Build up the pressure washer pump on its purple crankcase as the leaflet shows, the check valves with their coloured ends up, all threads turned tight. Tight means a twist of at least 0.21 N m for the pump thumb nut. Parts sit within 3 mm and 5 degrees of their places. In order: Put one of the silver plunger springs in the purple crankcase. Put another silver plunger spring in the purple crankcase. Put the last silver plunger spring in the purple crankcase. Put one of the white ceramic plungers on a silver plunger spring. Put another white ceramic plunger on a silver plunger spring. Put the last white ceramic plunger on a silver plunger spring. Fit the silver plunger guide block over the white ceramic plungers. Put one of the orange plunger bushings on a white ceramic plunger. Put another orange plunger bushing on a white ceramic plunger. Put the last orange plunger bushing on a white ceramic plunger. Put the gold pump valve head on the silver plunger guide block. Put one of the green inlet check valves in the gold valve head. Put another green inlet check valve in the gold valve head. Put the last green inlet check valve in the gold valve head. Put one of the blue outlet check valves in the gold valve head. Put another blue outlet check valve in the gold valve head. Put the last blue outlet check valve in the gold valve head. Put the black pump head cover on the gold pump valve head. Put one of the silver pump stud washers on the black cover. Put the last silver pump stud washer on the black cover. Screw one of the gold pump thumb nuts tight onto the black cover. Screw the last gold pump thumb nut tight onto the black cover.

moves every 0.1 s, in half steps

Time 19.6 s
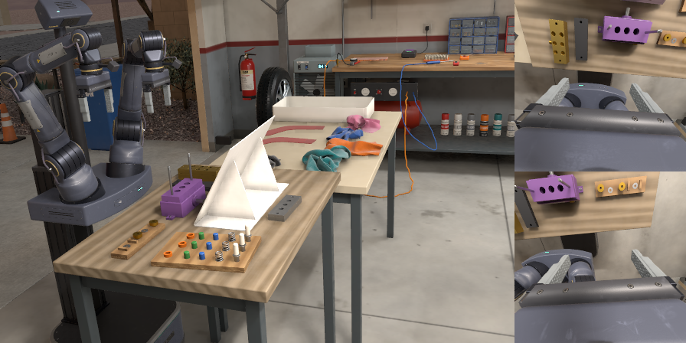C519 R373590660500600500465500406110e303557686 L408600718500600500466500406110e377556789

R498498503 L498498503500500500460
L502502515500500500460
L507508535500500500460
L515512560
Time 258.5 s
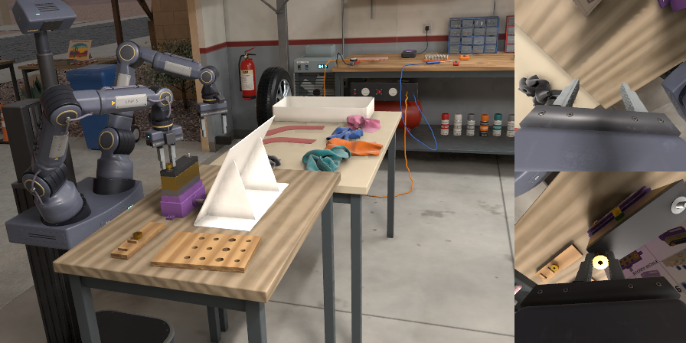C519 R419639672500600500584500554026e359572621 L449639767500600500410500457074e375557777

R501500498500608500500
R501500498500606500500
R501500498500606500500
R500500496500606500500e494490518
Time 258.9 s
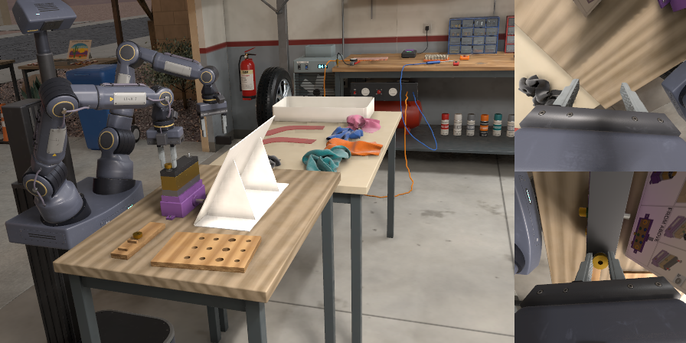C519 R420639672500600500597500476026e357567627 L449639767500600500410500457074e375557777

R500500496500606500500
R500500496500606500500
R499500495500608500500
R499500495500606500500
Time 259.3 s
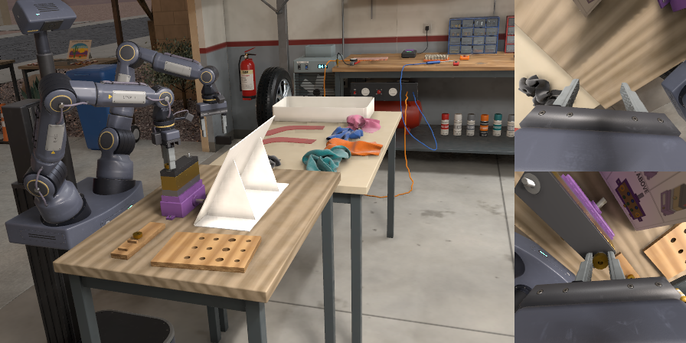C519 R420639671500600500550500413026e355565631 L449639767500600500410500457074e375557777

R499500495500606500500
R497500493500606500500
R496500495500610500500
R496500495500606500500
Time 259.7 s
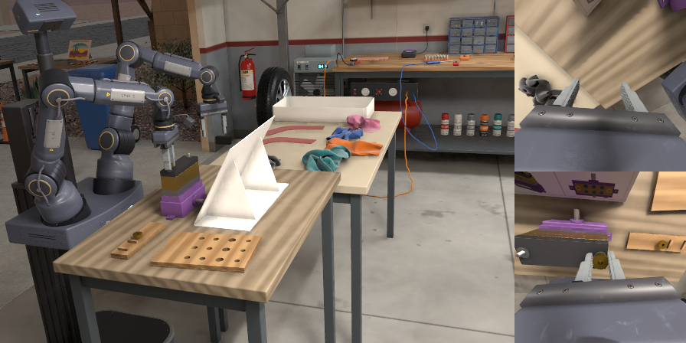C519 R421639670500600500471500404026e353562635 L449639767500600500410500457074e375557777

R496500495500606500500e494494510
R495500497500606500500
R495500497500606500500
R495500497500606500500
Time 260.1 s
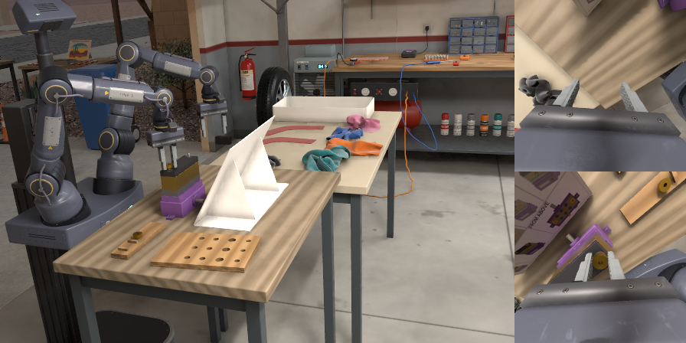C519 R420639670500600500411500455026e351561638 L449639767500600500410500457074e375557777

R494500499500608500500
R494500499500610500500
R494500499500608500500
R496500500500606500500
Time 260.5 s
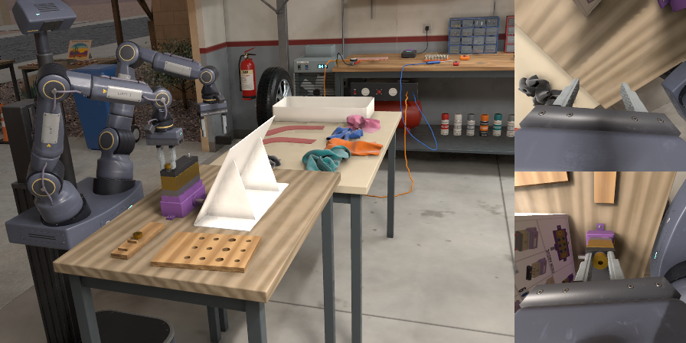C519 R419639670500600500406500533026e349559642 L449639767500600500410500457074e375557777

R495500501500606500500
R495500501500602500500
R497500501500578500500
R497500501500552500500e493492531
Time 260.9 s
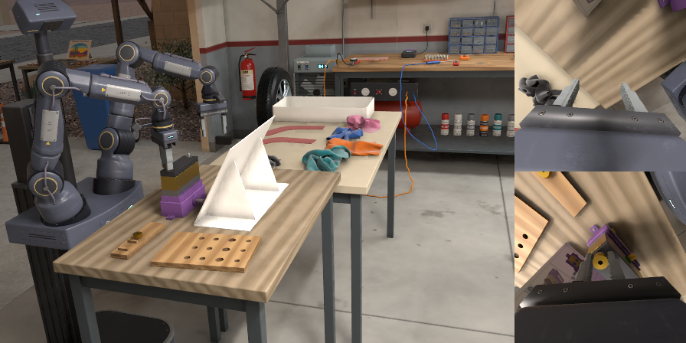C519 R419639670499600500450500587026e348558646 L449639767500600500410500457074e375557777

R497500501500538500500e488488563
R498500499500534500500e486488585
R498500499500534500500e487494592
R498500499500534500512e491500593
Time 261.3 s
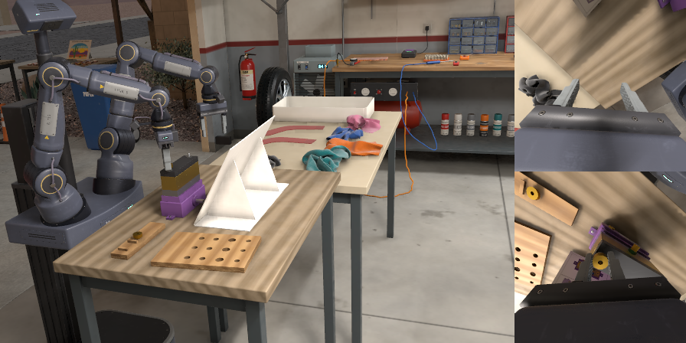C519 R419639671499600500476500597026e345555662 L449639767500600500410500457074e375557777

R498500499500528500500e495504574
R498500499500518500500e497506547
hold
R498500499500502500500
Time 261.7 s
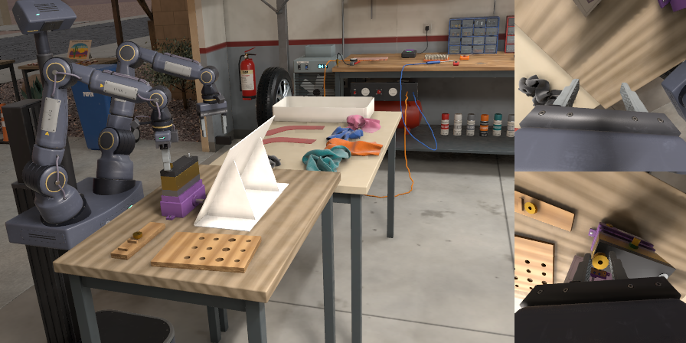C519 R419639671500600500490500600038e344556673 L449639767500600500410500457074e375558777

hold
hold
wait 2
R498498499500456500500e500500504
R499498497501410498500
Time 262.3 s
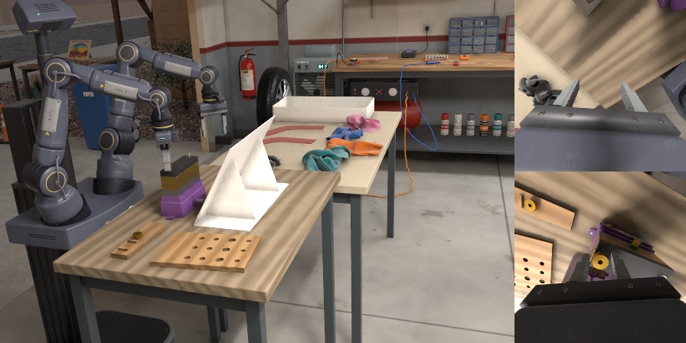C519 R419639671499600500479500598038e344556673 L449639767500600500410500457074e375558777

R499500497501392498500
R499500497500394500500
R498498499500392500500
R498498499500394500500
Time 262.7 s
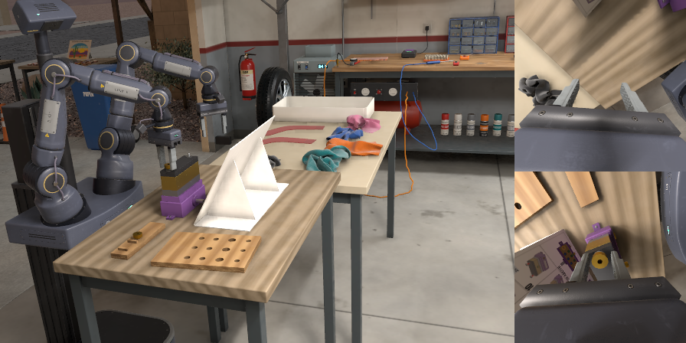C519 R419639671500600500415500552038e345556666 L449639767500600499410500457074e375558777

R498498499500390500500
R500498500500392500500
R500500500500394500500
R498500499501394498500
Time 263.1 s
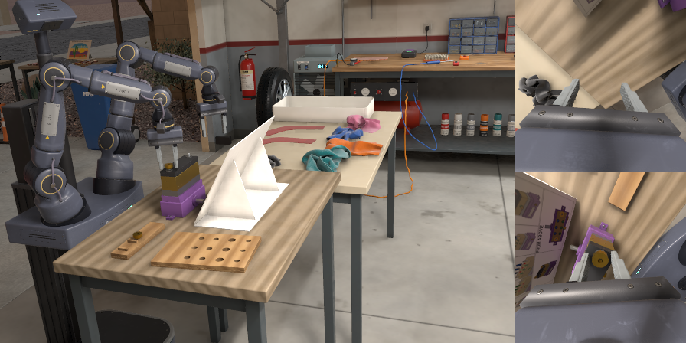C519 R420639671500600499404499473038e346556659 L449639767500600499410500457074e375558777

R497498498500394500500
R497498498500394500500
R498498499502394501500
R498500499500392500500
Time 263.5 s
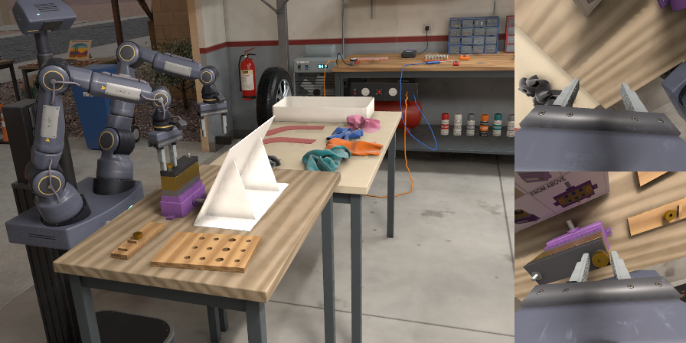C519 R420639671500600500452500412038e347556653 L449639767500600499410500457074e375558777

R497500498500392500500
R496498500500394500500
R498498499500392500500
R498500499500392500500
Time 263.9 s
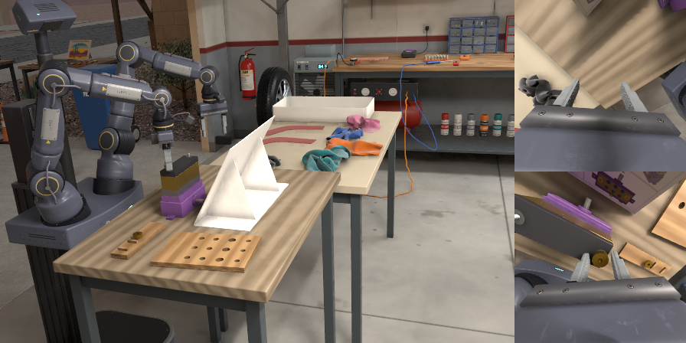C519 R420639671500600500532500405038e348557648 L449639767500600499410500457074e375558777

R497500498500394500500
R496498500500394500500
R497498498500392500500
R497498498500394500500
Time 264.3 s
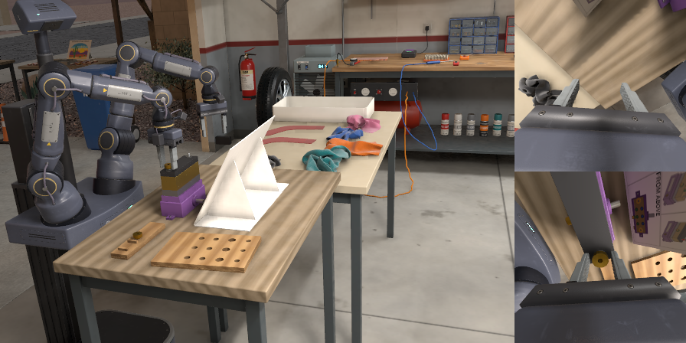C519 R420639671500600500590500457038e349559644 L449639767500600499410500457074e375558777

R497500498500394500500
R497500501500392500500
R498500499502390501500e505504487
R498498499502394501500
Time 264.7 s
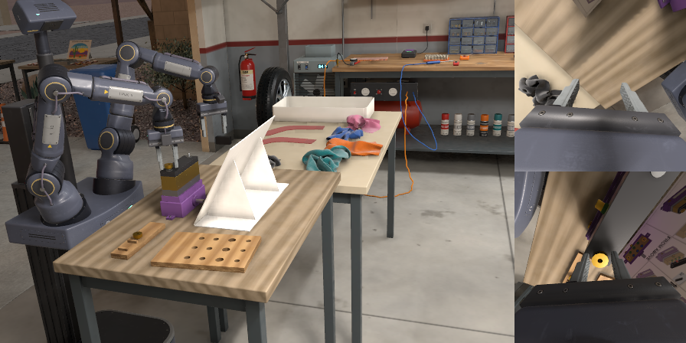C519 R420639671500600500593500536038e351560640 L449639767500600500410500457074e375557777

R497498498501394498500
R497498498501392498500
R497498498500394500500
R497500501500392500500
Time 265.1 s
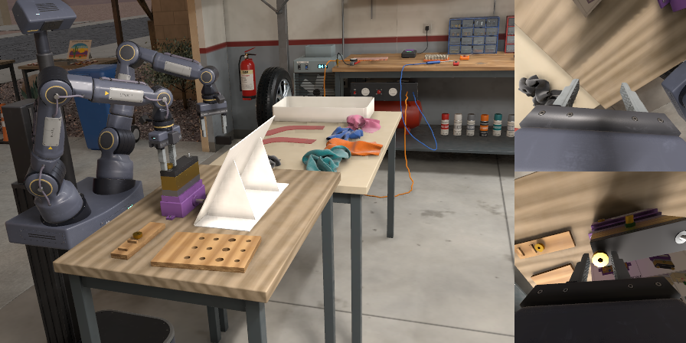C519 R420639671499600500538500592038e352561636 L449639767500600500410500457074e375557777

R497500501501394498500
R497500498500398500481
R497498498500432500500
R497498498500468500500
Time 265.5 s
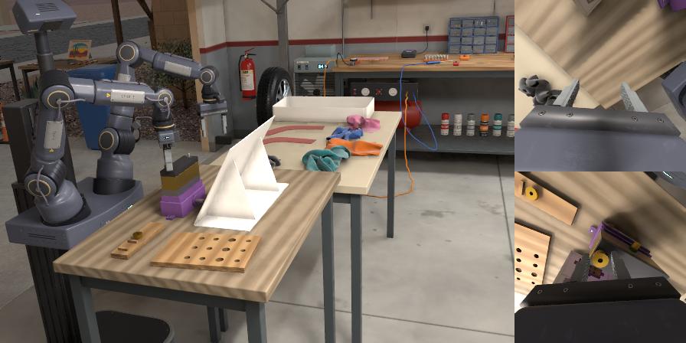C519 R420639671499600500471500596038e353563633 L449639767500600500410500457074e375557777

hold
R498500499500498500500
hold
hold
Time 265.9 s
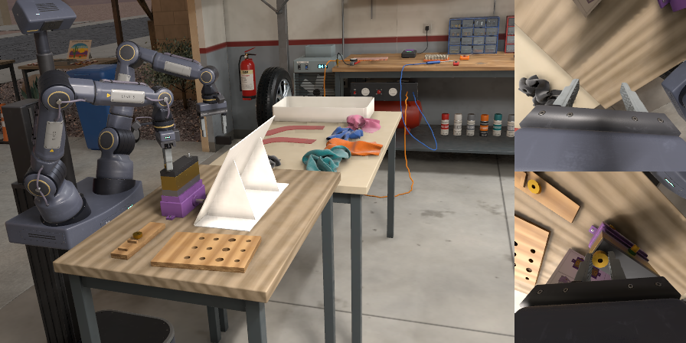C519 R419639671499600500467500594028e354563632 L449639767500600500410500457074e375557777

hold
hold
R498500499501546498500
R498500499501590498500
R498500499500606500500
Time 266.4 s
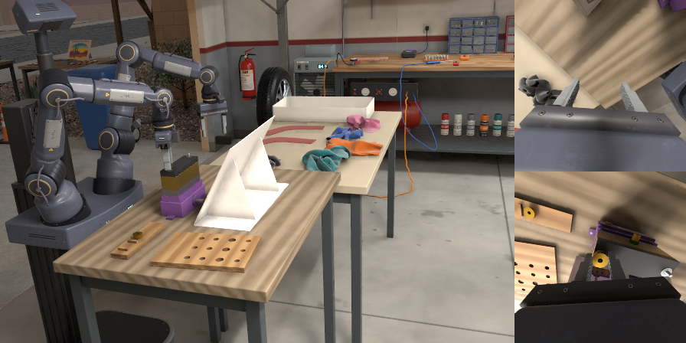C519 R419639671500600500508500600028e353563634 L449639767500600500410500457074e375557777

R497500498500608500500
R497500498500610500500
R497500498500610500500
R497500498500606500500
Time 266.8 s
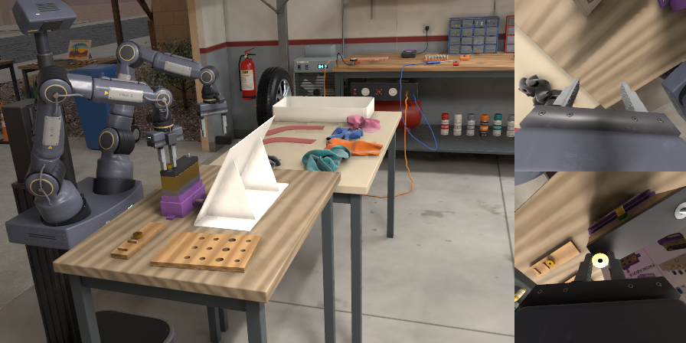C519 R420639671500600500578500562027e351561638 L449639767500600500410500457074e375557777

R497500498500606500500
R497500498500610500500
R497500498500608500500e492492525
R497500498500608500500
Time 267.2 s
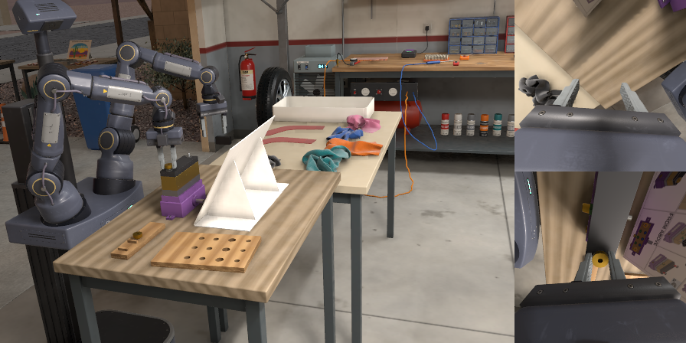C519 R420639671500600500599500486027e350559642 L449639767500600500410500457074e375557777

R497500498500606500500
R497500498500606500500
R497500498500610500500
R497500498500608500500
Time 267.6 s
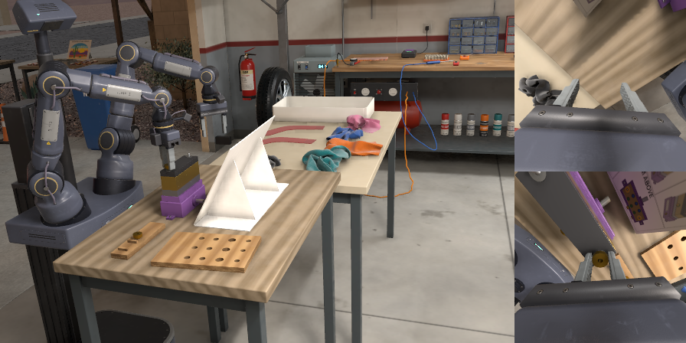C519 R420639671500600500559500419027e348558646 L449639767500600500410500457074e375558777

R497500498500608500500
R497500498500610500500
R497500498500608500500
R496500500500608500500
